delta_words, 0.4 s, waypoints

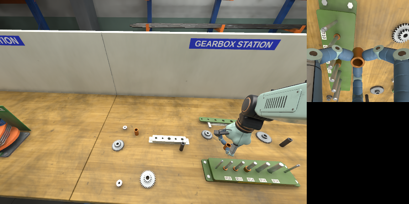R 339 521 274, -1 100 -1, 46 1 89, 18, tips 0 -17 131, 15 8 131, -15 8 131. Base. Camera 646, 0 66 75, 100 0 0

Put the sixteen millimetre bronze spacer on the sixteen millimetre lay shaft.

R right 45 up 18 near 21 ccw 25 close 15t500506496i490494493m511494493 B500500500
